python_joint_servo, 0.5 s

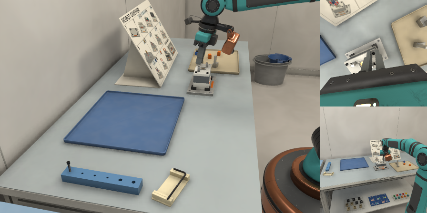R joints -15 -7 106 -3 71 -166, 609 133 90, 18 0 -98, 2 -100 0, 11. Camera 254 1189 495, 39 -78 -48, -90 -44 -2
arm.servo_j([-0.255, -0.118, 1.850, -0.047, 1.235, -2.897])
arm.gripper.move(0.011)

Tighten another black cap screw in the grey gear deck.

arm.servo_j([-0.241, -0.062, 1.789, -0.007, 1.384, -2.921])
